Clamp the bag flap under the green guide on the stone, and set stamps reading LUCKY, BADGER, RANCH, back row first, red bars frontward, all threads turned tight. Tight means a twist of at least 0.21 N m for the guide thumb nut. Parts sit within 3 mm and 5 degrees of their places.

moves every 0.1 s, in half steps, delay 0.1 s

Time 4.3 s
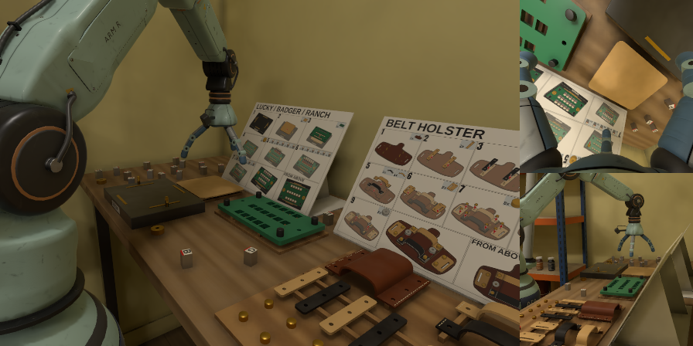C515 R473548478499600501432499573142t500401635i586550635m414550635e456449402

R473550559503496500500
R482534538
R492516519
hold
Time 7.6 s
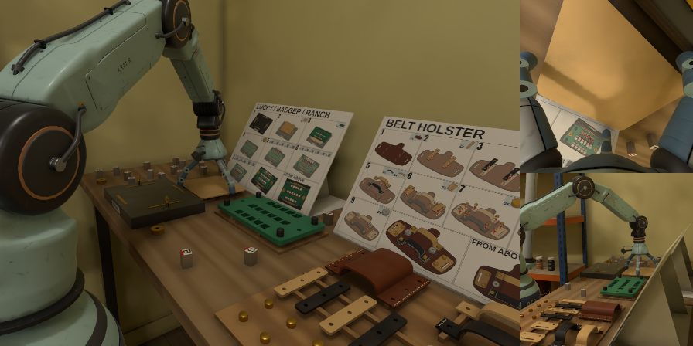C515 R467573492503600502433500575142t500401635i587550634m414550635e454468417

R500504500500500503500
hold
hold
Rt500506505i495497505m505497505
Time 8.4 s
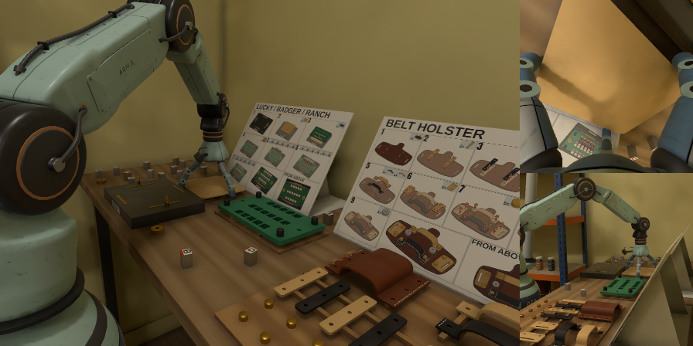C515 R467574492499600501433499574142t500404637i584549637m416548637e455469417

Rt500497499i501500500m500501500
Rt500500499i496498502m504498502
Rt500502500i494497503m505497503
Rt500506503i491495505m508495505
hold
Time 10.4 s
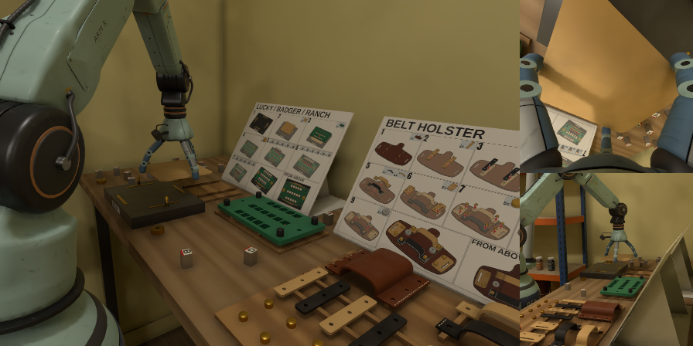C515 R443556472500600502432498573142t500406639i582547639m419546639e445446401

R450506461
R462512469
R472514476498498501500
R483522486
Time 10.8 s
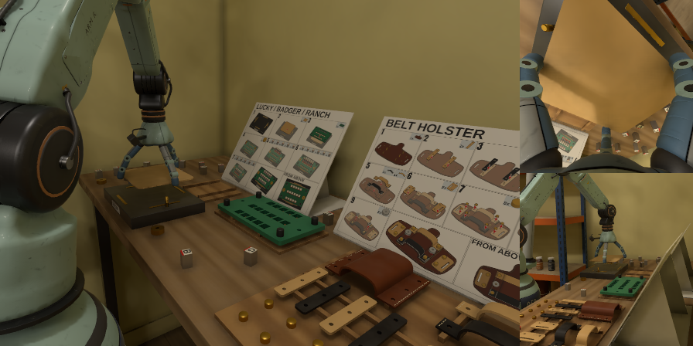C515 R432558464500600502431499572142t500406639i582547639m419546639e441441396

R493526495
R499518498
hold
hold
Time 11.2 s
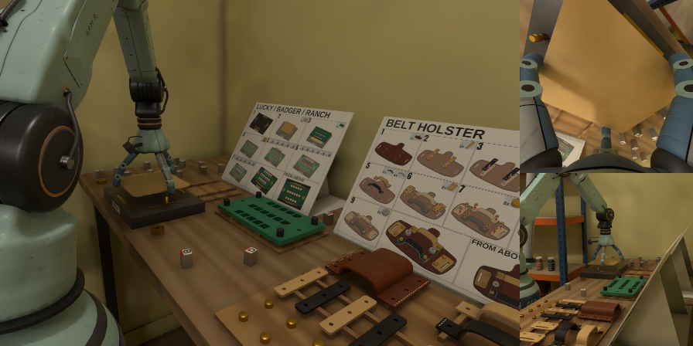C515 R431562463500600501430499572142t500406639i582547639m419546639e440442398

hold
Rt500503501m509497504
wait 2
R502514499500500503500t500502501i493498503m507498504
R503526497501498504500i494498502m506499503
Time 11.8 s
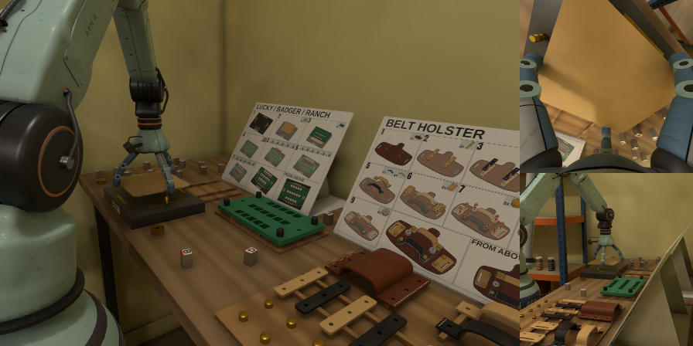C515 R431562463499600502430498572142t500406639i582547639m419546639e440442398

R503530497503498503500t500501500i494499502
R500524497i495499502
R499514498m505498503
Rt500500501
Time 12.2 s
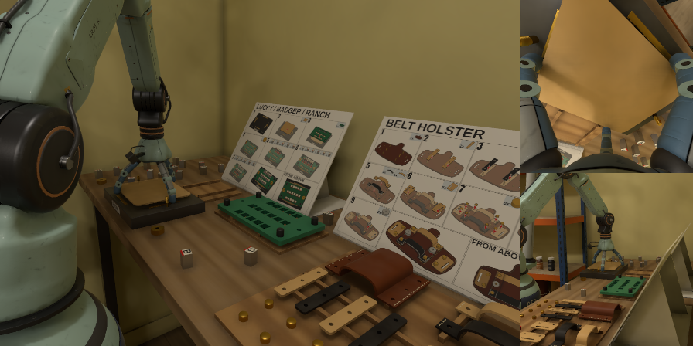C515 R431568462497600502430496571142t500406638i582547638m419547639e441444400

Rt500501501m505499502
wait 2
Rt500501500i498499501m502499501
Rt500499500i500499500m500500501
Rt500497498i502501498m498501499
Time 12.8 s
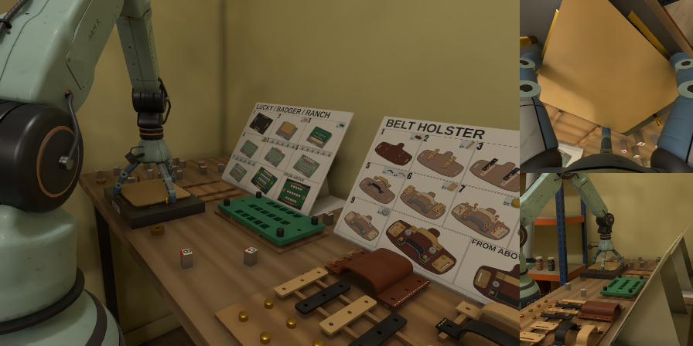C515 R431568462498600502430497571142t500405638i583547638m419547639e441445401

Rt500495497i504503497m497502497
Rt500496497i503502498m497502497
Ri502502498m496502496
hold
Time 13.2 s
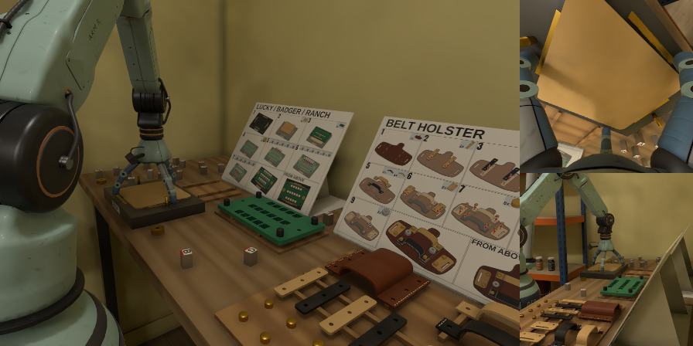C515 R431568462497600502430496571142t500401636i586549636m416548637e441445400

hold
R500490500m499501499
R500474500
R502454499
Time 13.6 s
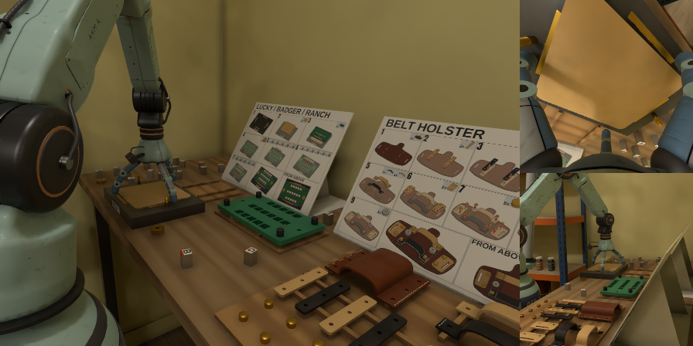C515 R431568462497600503430496571142t500400635i586550635m413549635e441444400

R503434500
R503434500
R500448500
R500468500
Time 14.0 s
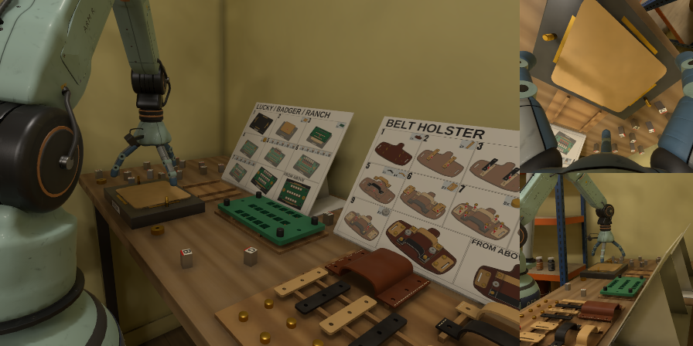C515 R432555462497600503430496571142t500400635i586550635m413550634e441439393

R500486500
hold
hold
hold
hold
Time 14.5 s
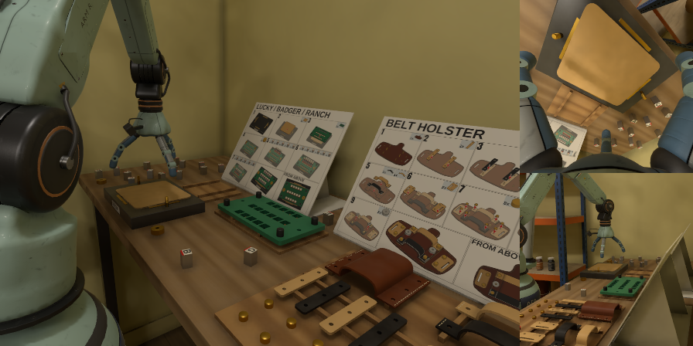C515 R431551462497600503430496571142t500400635i586550635m413550634e441438391

R513504484496500501500
R527506467491500502500
R540508451486500501500
R548510439483500501500
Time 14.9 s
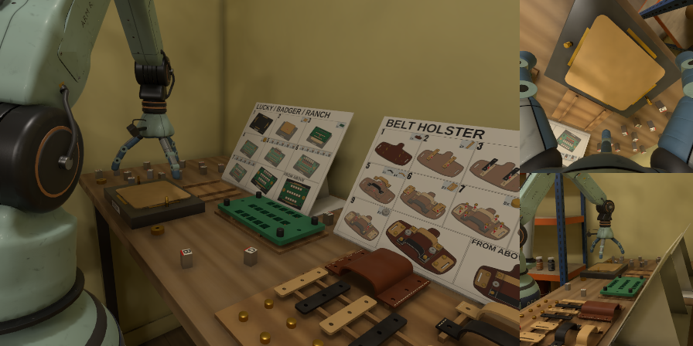C515 R435552457496600498430499571142t500400635i586550635m413550634e442437390

R550510435483500501500
R547512438484500503500
R534520456488500502500
R521528475492500499500
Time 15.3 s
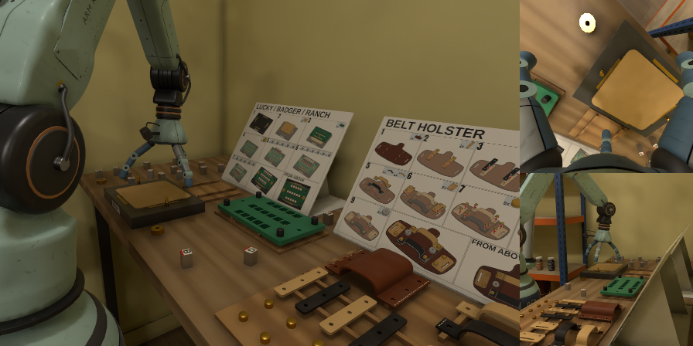C515 R446555443494599486430506571142t500400635i586550635m413550634e447436387

R510534490
R502538499
R498536501
R500532500
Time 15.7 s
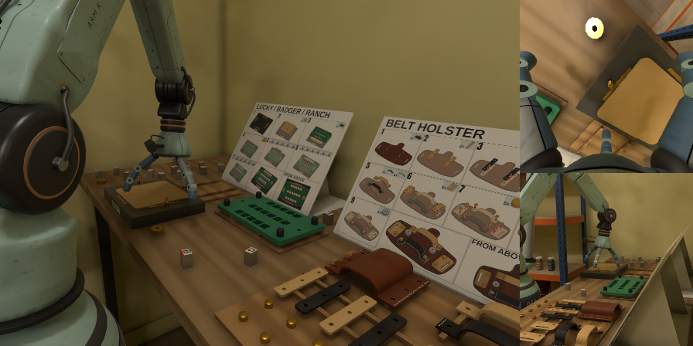C515 R447562441495599484430508571142t500400635i586550635m413550634e449438391

R500518500
R499506498
R495500497
R493500495
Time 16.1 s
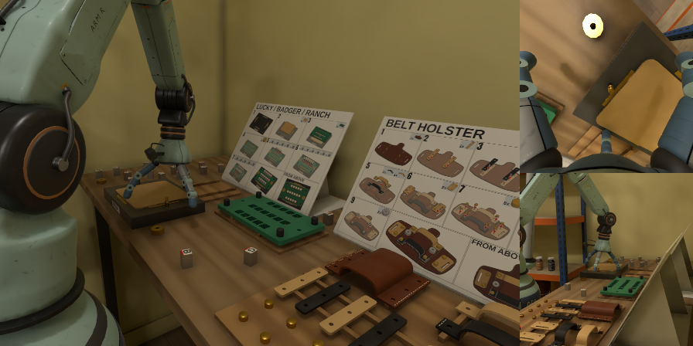C515 R447566441495599484430508571142t500400635i586550635m413550634e449440393

R492500494
R492500494
hold
hold
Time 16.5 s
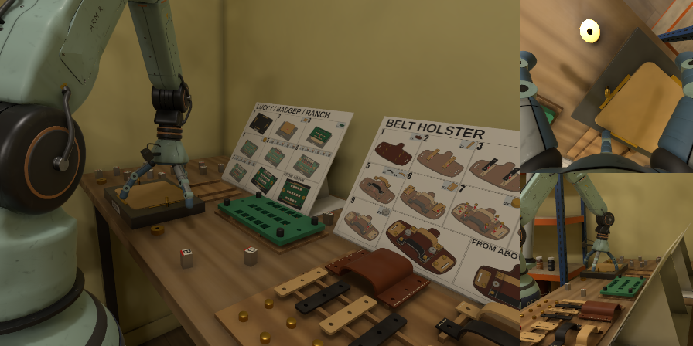C515 R446566440495599484430508571142t500400635i586550635m413550634e448440392

R501498502
R503494503m501500501
R503476503
R501458502
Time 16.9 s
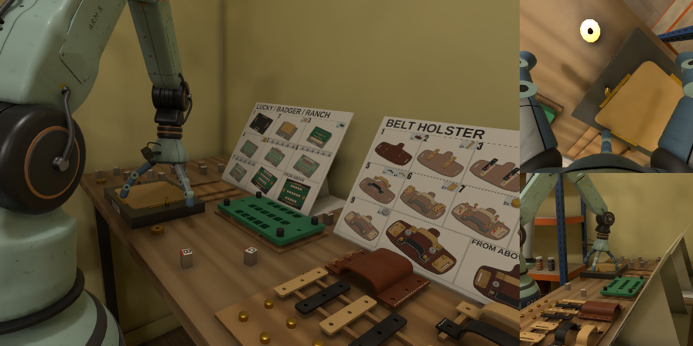C515 R446564440495599484430508571142t500400635i586550635m413550635e448439392

R502452499
R500456497
R500474500
hold
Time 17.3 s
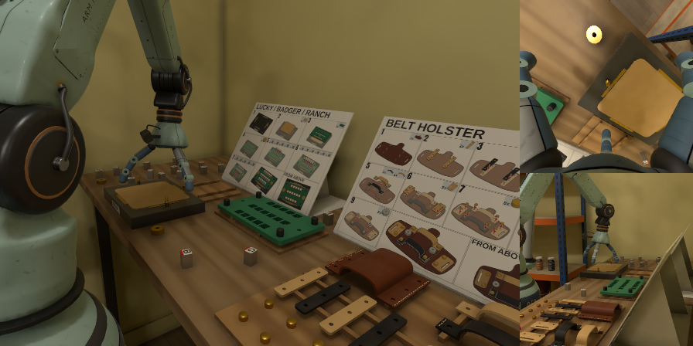C515 R446555440495599484430508571142t500400635i586550635m414550635e448436386

hold
R500500500
R498498501
R492498512503500500500
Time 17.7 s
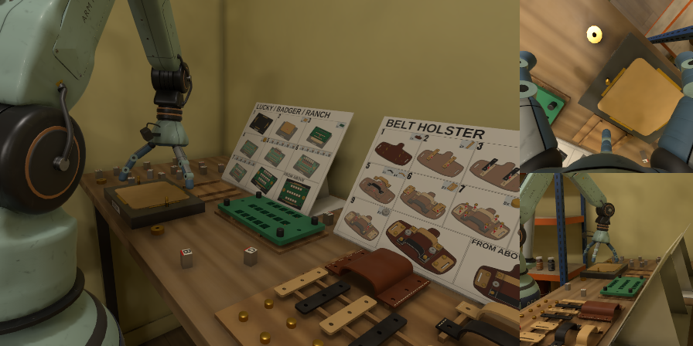C515 R446554440495599484430508571142t500400635i586550635m414550635e447435386

R480496527507500499500
R467492548512500498500
R457490564516500497500
R454490567517500499500
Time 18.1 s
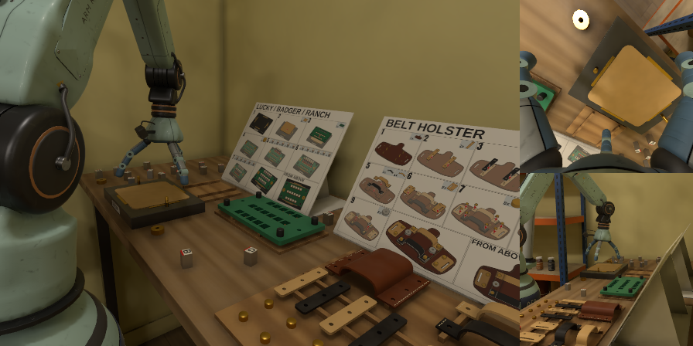C515 R441553448496599490430504571142t500400635i586550635m414550635e446436387

R454490564517500499500
R467492551514500499500
R478496533510500500500
R490498516
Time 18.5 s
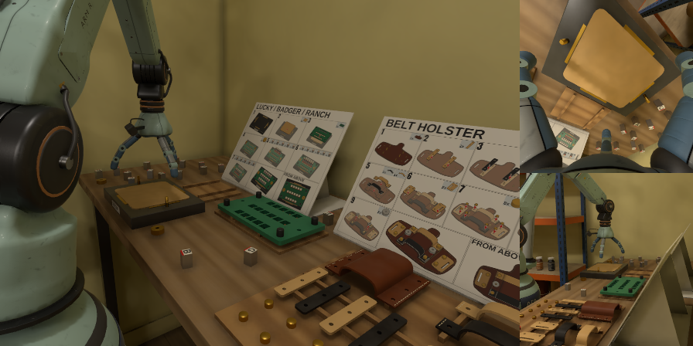C515 R433551460497600500430498571142t500400635i586550635m414550635e442437391

R497500503
hold
hold
hold
R518498493t500513509i490494508m511494509
